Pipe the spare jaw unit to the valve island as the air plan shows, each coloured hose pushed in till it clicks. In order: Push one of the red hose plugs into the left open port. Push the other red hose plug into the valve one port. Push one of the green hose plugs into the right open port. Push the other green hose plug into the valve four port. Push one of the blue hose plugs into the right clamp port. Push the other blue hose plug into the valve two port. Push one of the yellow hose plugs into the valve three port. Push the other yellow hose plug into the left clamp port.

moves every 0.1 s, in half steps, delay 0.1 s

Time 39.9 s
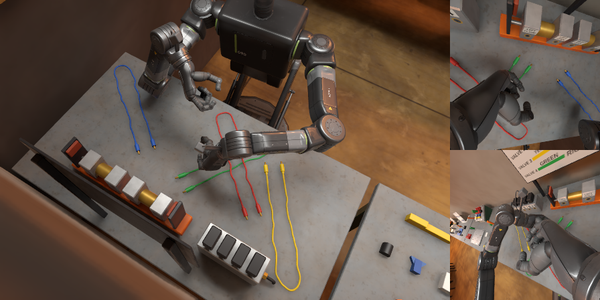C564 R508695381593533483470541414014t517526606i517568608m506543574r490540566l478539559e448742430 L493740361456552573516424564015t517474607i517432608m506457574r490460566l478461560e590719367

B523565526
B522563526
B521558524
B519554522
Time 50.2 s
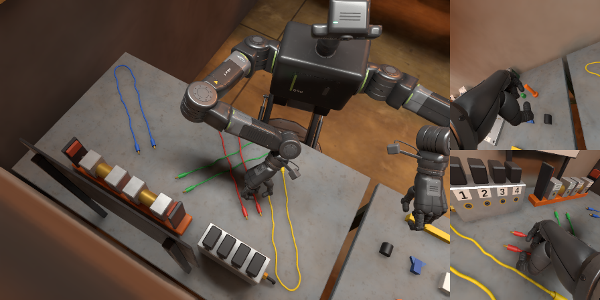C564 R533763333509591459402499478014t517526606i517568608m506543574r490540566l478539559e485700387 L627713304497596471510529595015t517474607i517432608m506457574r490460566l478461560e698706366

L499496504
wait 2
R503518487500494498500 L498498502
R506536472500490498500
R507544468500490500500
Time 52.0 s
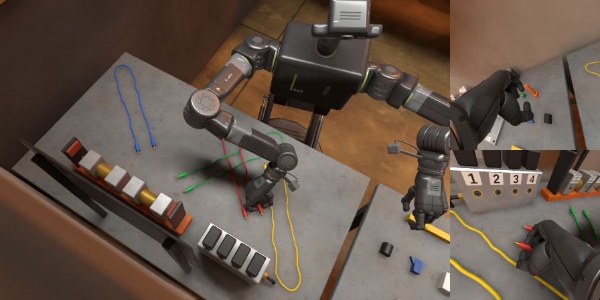C564 R535774326513591460404501471009t518528606i518560608m506543574r490540566l478539559e487706384 L627713304497596471510529595015t517474607i517432608m506457574r490460566l478461560e698706366

Rt501520491i503484490m500500497r500500497l501500497
Rt503526487i505479486m500500497
Rt502524487m500500497r500500497
Rt502524488m500500497r500500497l501500497
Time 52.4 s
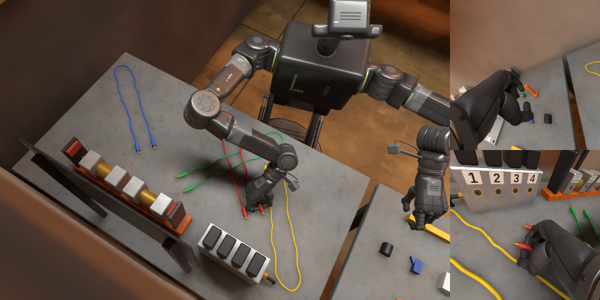C564 R536774326513591460404501471002t519532605i519555605m506543570r490540563l479539557e487706384 L627713304497596471510529595015t517474607i517432608m506457574r490460566l478461560e698706366

R494504501i504481488m500500497
R496492501t502524487m500500497r500500497
R497476503t502524486i505479486m500500497r500500497l500500498
R497460503
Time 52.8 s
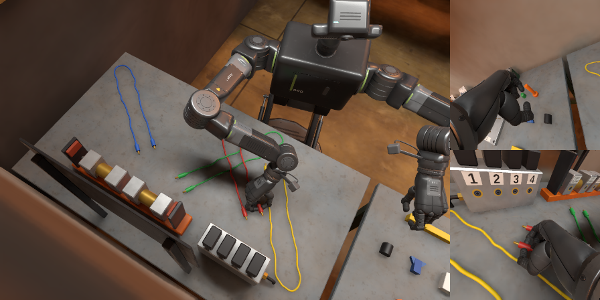C564 R535773326513591460404501471001t519534606i519557607m506543566r490540560l479539554e487705384 L627713304497596471510529595015t517474607i517432608m506457574r490460566l478461560e698706366

R498446502t501521488i504481488m500500497r500501497l500501498
R498428502t501516491i503484491m500500497r500501497l500501498
R498416502t500512494i502488494
R498418502t501511494m500501498r499501499l500501499
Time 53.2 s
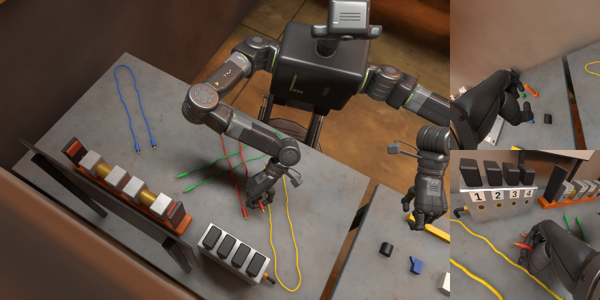C564 R535759326512591460404500471001t518534606i520557609m506543563r491540556l479540551e486698387 L627713304497596471510529595015t517474607i517432608m506457574r490460566l478461560e698706366

R498434502m500502499r499502499
R498460502
R498484502
hold
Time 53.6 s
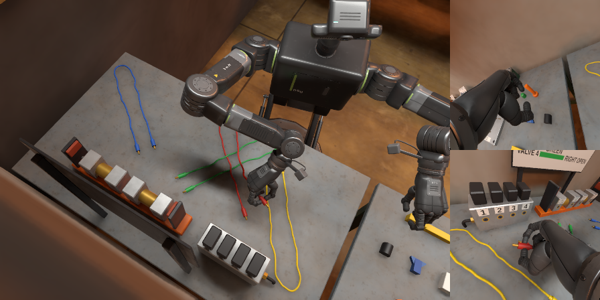C564 R535750326512591460404500471002t517534606i523557609m506545562r490542556l478541551e485694388 L627713304497596471510529595015t517474607i517432608m506457574r490460566l478461560e698706366

hold
hold
Rt503512494i498488492r500501500l500501500
hold
hold
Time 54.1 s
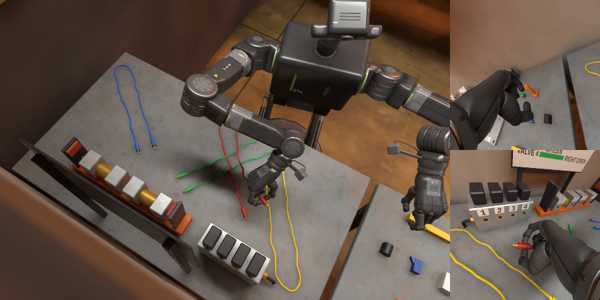C564 R535750326512591460404500471002t517534606i521557609m506545562r490542556l478542551e485694388 L627713304497596471510529595015t517474607i517432608m506457574r490460566l478461560e698706366

hold
hold
hold
hold
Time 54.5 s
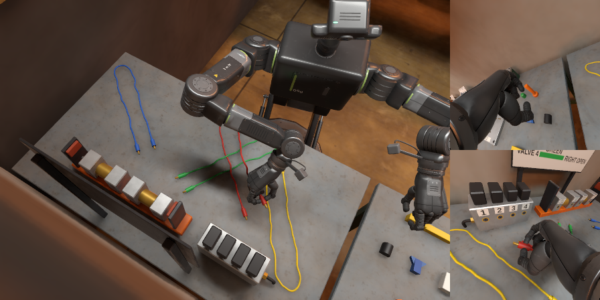C564 R535750326512591460404500471002t518534606i519557609m506545562r490543556l478542551e485694388 L627713304497596471510529595015t517474607i517432608m506457574r490460566l478461560e698706366

hold
hold
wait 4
R474498512500506498500 L473504508505500505500e491488490
R448500524501514496500 L444512515512502509500e472486476
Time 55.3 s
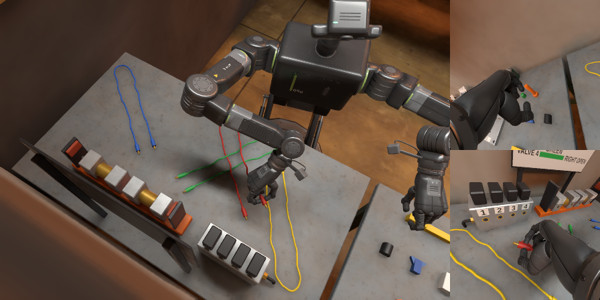C564 R534750327512591460404500472002t518534606i519557609m506545562r490543556l478542551e484694389 L626713304496596472509528596015t517474607i517432608m506457574r490460566l478461560e698706366

R420500537503522495500 L414518520521502512500
R409500543503528495500 L398524521526502515500
R404502546503530495500 L394528522526502517500
R402500549503530495500e444504560 L395528524527502519500
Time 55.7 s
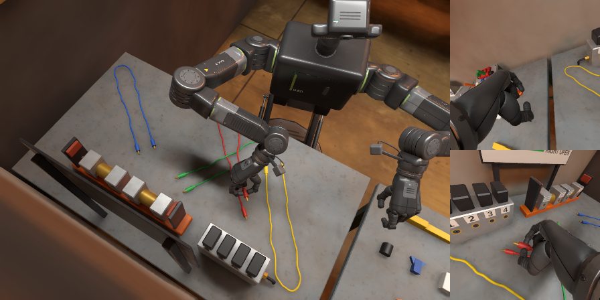C564 R516751335508591459401504490002t519534606i519557609m506545562r490543556l478542551e473695399 L606719308486598489509513599015t517474607i517432608m506457574r490460566l478461560e687704356

R402500549503530495500e445506564 L397526524527502519500
R402498549501530496500e450506569 L395528524526502517500
R402502547501530494500 L393532524528502516500
R403500545501530494500 L394528522528502516500
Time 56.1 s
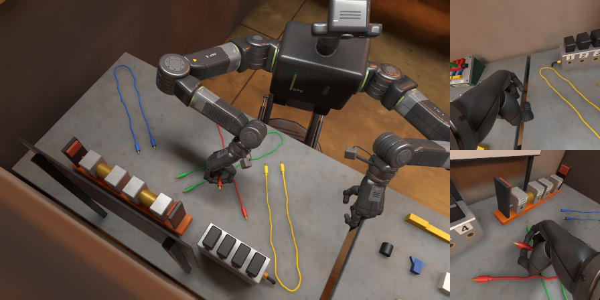C564 R496752344503591459401509511002t519534606i519557609m506545562r490543556l478542551e463697413 L584725314475596508509494599015t517474607i517432608m506457574r490460566l478461560e672705348

R402500547501530494500 L394526522527502519500
R402500549501530496500 L397528524526502517500e426514474
R402500547501530496500 L397530525526502517500e427516478
R404498546501530494500 L395530524526502517500
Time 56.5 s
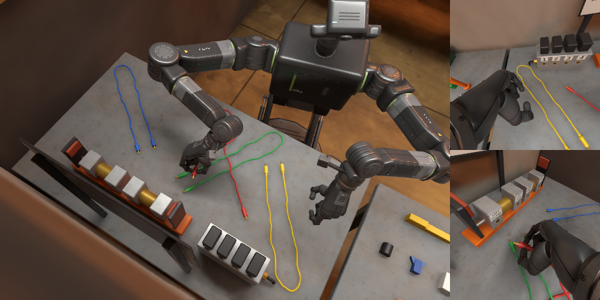C564 R475752354499591459406513532002t519534606i519557609m506545562r490543556l478542551e455701428 L562731319464589527513476596015t517474607i517432608m506457574r490460566l478461560e657707342

R406500546501530494500 L396532522527500519500
R405500544499530496500 L396530522529500518500
R410508537499526496500 L397530524529502518500
R421516524499522496500 L399530523526502517500
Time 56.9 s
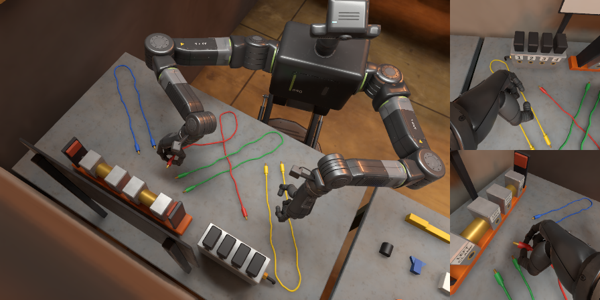C564 R456753362494591460415517550002t519534606i519557609m506545562r490543556l478542551e451706441 L539737324455577544517459590015t517474607i517432608m506457574r490460566l478461560e641713339

R443532501500514498500 L399532523526502517500
R464542477t503513494i502486491e502502481 L404530522526500517500
R480536466500502502500 L422524518522500514500
R485520469t503515492i503484489 L443516513514500509500
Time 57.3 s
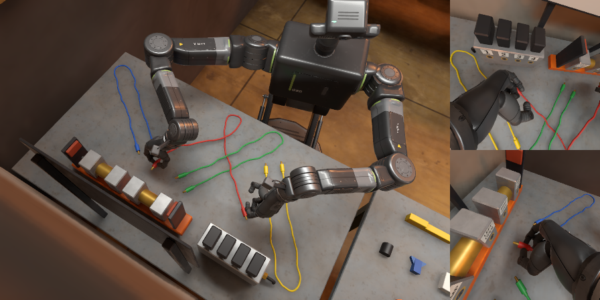C564 R446761359493591460419518555002t520534606i518557608m506545562r490543556l478542551e451707439 L519743329448563558523445581015t517474607i517432608m506457574r490460566l478461560e625720340

R492506481t501518490i504483488m500500501 L469508509508500506500
R498500492t500514493i503487491m501500500r500501499 L489500507503500503500
R502496500t500512495i503489493
L502498502
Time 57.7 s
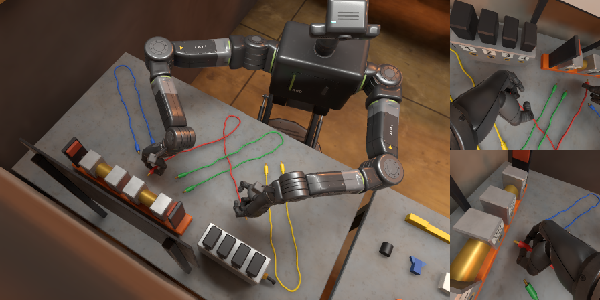C564 R445762356492591460419518556002t520534606i521557608m507545562r490543555l478542551e451707437 L515744330447559560525443578015t517474607i517432608m506457574r490460566l478461560e621722341

Ri500488492m499500500
Ri495487491
hold
L502496502
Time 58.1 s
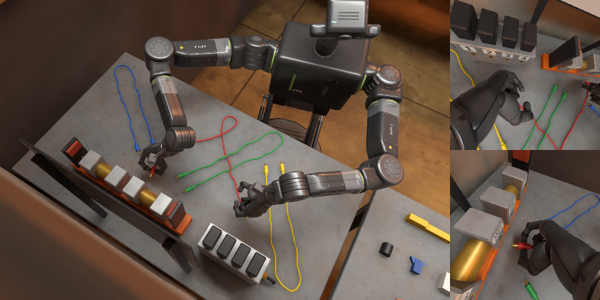C564 R444762356492591460419518556003t519533607i520557608m506545562r490544555l478542551e451707437 L515745330447560560524443578015t517474607i517432608m506457574r490460566l478461560e621722341

Ri501488493
hold
hold
R504496501 L506498501
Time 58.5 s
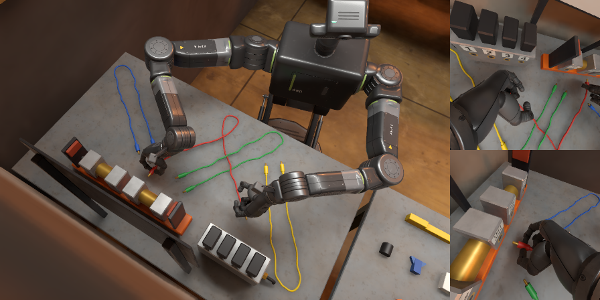C564 R444762357492591460419518556003t519533607i523557608m506545562r490544555l478542551e451707437 L515744330447560560524443578015t517474607i517432608m506457574r490460566l478461560e621722341

Rt502513494i498487492
hold
hold
Ri501488493
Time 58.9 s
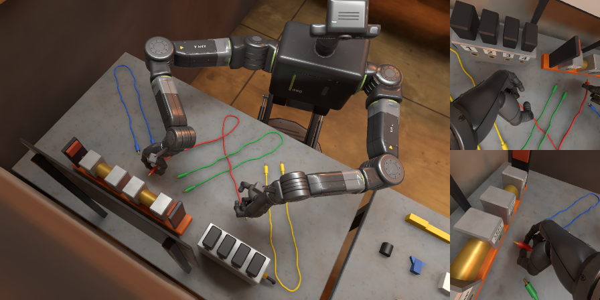C564 R445762356492591460419517556003t520533607i519557608m506545562r490544555l478542551e451707437 L515744330446560560524443578015t517474607i517432608m506457574r490460566l478461560e622722341

Ri502489494
hold
Ri498487492
Ri501488493
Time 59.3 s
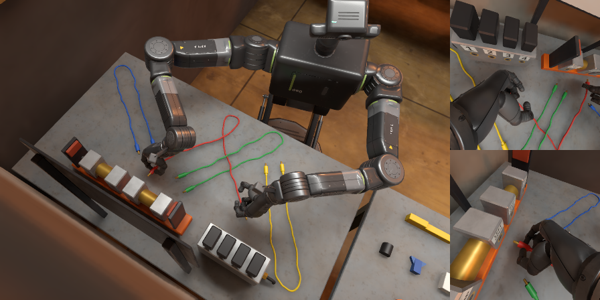C564 R445762356492591460419518556003t520533607i519557608m506545562r490544555l478542551e451707437 L515744330447560560524443578015t517474607i517432608m506457574r490460566l478461560e622722341

hold
hold
Rt503513493i495487491
hold
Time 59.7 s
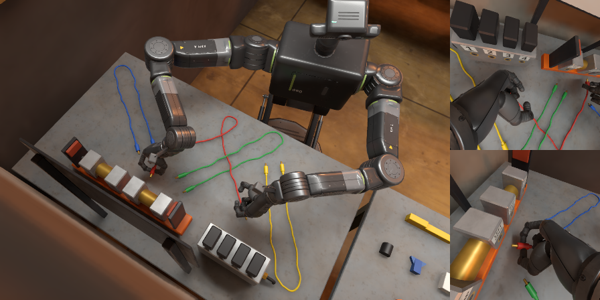C564 R445762356492591460419518556002t519533607i525556608m506545562r490544555l478542551e451707437 L515744330447560560524443578015t517474607i517432608m506457574r490460566l478461560e622722341

hold
Ri502489494
hold
hold
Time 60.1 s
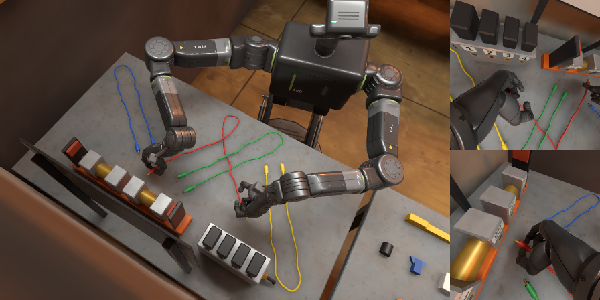C564 R445762356492591460419517556003t522533607i523557609m506545562r490544555l478542551e451707437 L515744330447560560524443578015t517474607i517432608m506457574r490460566l478461560e622722341

Rt500512494i499487491
hold
hold
Ri502489494
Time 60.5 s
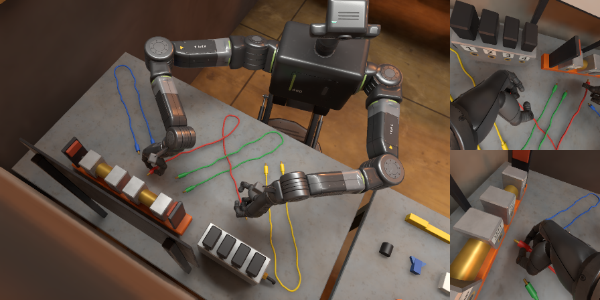C564 R445762356492591460419518556002t522533606i518557608m506545562r490544555l478542551e451707437 L515744330447560560524443578015t517474607i517432608m506457574r490460566l478461560e622722341

hold
hold
R501496496500494500500
R498494492500488500500
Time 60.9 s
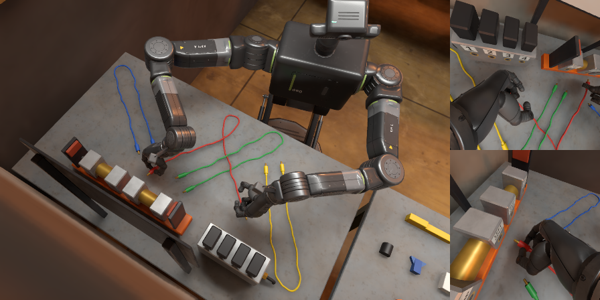C564 R445762356493591460418517554002t522533606i518557608m506545562r490544555l478542551e451707437 L515744330447560560524443578015t517474607i517432608m506457574r490460566l478461560e622722341

R495494489500482500500
R493494487500480500500
R495494489500482500500
R498494492500486500500
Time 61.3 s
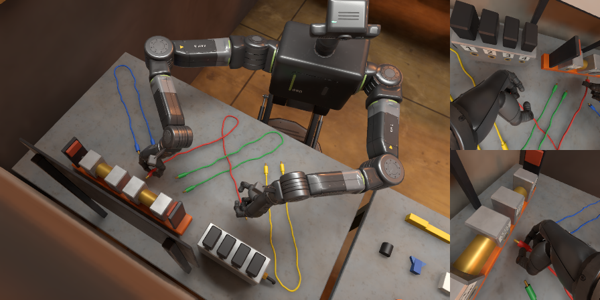C564 R443761354498592460412518544002t522533606i518557608m506545562r490544555l478542551e451707438 L515744330447560560524443578015t517474607i517432608m506457574r490460566l478461560e622722341

R499496496498492500500t499512494
hold
hold
R502496502500498500500
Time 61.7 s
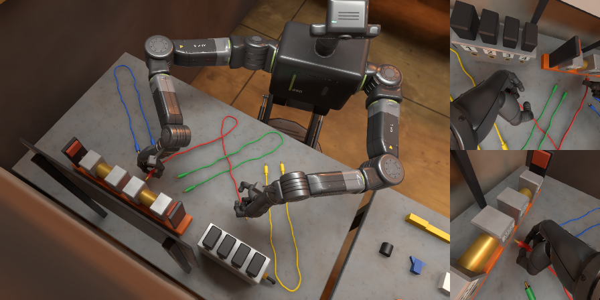C564 R443761353500591459410518541002t521534606i518557608m506545562r490544555l478542551e451707439 L515744330447560560524443578015t517474607i517432608m506457574r490460566l478461560e622722341

hold
R502496502500500500500
hold
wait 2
R497498495502500500500t499512494i503488492
